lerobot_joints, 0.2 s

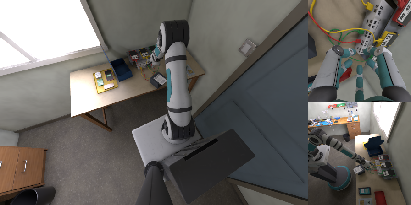R joints 17 42 99 -18 -1 44, 740 -208 986, 61 -18 -77, 53 -63 57, 42, tips 0 -29 146, 27 -9 147, 17 23 147, -17 24 146, -28 -9 146. Torso joints 769. Base. Camera 0 157 1696, 41 -21 -89, -44 -90 0
{"j1.pos": 17.1, "j2.pos": 42.1, "j3.pos": 99.1, "j4.pos": -17.7, "j5.pos": -1.0, "j6.pos": 44.1, "grip.pos": 26, "thumb_x.pos": 0.0, "thumb_y.pos": -28.7, "thumb_z.pos": 146.5, "index_x.pos": 27.4, "index_y.pos": -8.8, "index_z.pos": 146.9, "middle_x.pos": 16.9, "middle_y.pos": 23.2, "middle_z.pos": 146.6, "ring_x.pos": -17.1, "ring_y.pos": 23.6, "ring_z.pos": 146.4, "little_x.pos": -27.6, "little_y.pos": -8.6, "little_z.pos": 146.2, "t1.pos": 769.0, "forward.pos": 0.0, "left.pos": 0.0, "turn_left.pos": 0.0}

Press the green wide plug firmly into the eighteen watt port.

{"j1.pos": 16.8, "j2.pos": 42.3, "j3.pos": 98.5, "j4.pos": -18.4, "j5.pos": 0.2, "j6.pos": 43.9, "grip.pos": 27, "thumb_x.pos": 0.0, "thumb_y.pos": -28.8, "thumb_z.pos": 146.4, "index_x.pos": 27.5, "index_y.pos": -8.8, "index_z.pos": 146.8, "middle_x.pos": 17.5, "middle_y.pos": 23.8, "middle_z.pos": 146.6, "ring_x.pos": -17.1, "ring_y.pos": 23.8, "ring_z.pos": 146.4, "little_x.pos": -27.6, "little_y.pos": -8.7, "little_z.pos": 146.2, "t1.pos": 769.0, "forward.pos": -0.1, "left.pos": 0.0, "turn_left.pos": 0.0}
